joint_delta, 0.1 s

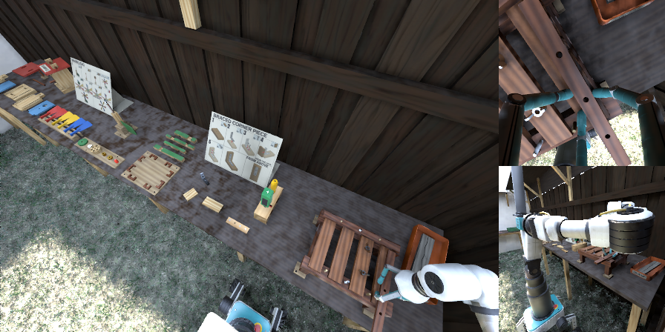R joints 100 80 -81 113 -86 100 4, 435 -362 140, 0 0 -100, -87 -49 0, 34, tips 0 -22 199, 22 13 200, -20 11 199. Torso joints 245. Base. Camera 158 26 988, 49 29 -82, 50 -87 -1

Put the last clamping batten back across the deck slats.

R500500500500500500500481t500506499i491495498m504498499 B500500500
